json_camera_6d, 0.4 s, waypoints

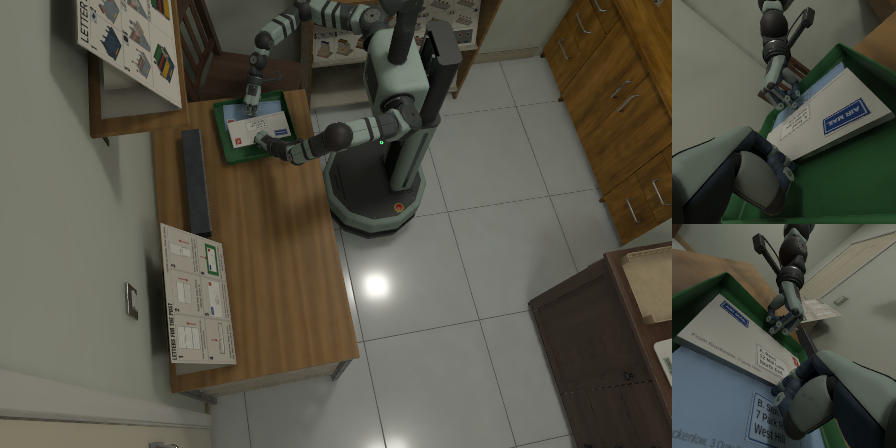R -317 -425 2034, -14 62 77, -16 75 -64, 0, tips 17 37 68, 14 43 105, 5 37 63, -9 34 56. L -277 -304 1990, -28 18 94, 67 74 6, 0, tips 18 -37 67, 14 -43 105, 5 -37 62, -8 -33 56. Base. Camera 2589, 7 -37 -93
{"right": {"position": [-0.317, -0.425, 2.034], "rotation": [0.978, 0.210, 0.002, -0.161, 0.755, -0.636], "gripper": 0.000, "thumb": [0.017, 0.037, 0.068], "index": [0.014, 0.043, 0.105], "middle": [0.005, 0.037, 0.063], "ring": [-0.009, 0.034, 0.056]}, "left": {"position": [-0.277, -0.304, 1.990], "rotation": [0.692, -0.645, 0.324, 0.666, 0.744, 0.058], "gripper": 0.000, "thumb": [0.018, -0.037, 0.067], "index": [0.014, -0.043, 0.105], "middle": [0.005, -0.037, 0.062], "ring": [-0.008, -0.033, 0.056]}, "base": [0.000, 0.000, 0.000]}

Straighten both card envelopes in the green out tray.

{"right": {"position": [-0.323, -0.420, 2.032], "rotation": [0.978, 0.209, 0.001, -0.161, 0.755, -0.636], "gripper": 0.000, "thumb": [0.018, 0.037, 0.068], "index": [0.012, 0.061, 0.108], "middle": [0.005, 0.036, 0.063], "ring": [-0.009, 0.034, 0.056]}, "left": {"position": [-0.282, -0.306, 1.968], "rotation": [0.702, -0.636, 0.320, 0.653, 0.754, 0.064], "gripper": 0.000, "thumb": [0.018, -0.038, 0.067], "index": [0.012, -0.063, 0.107], "middle": [0.005, -0.036, 0.063], "ring": [-0.008, -0.033, 0.055]}, "base": [0.000, 0.000, 0.000]}
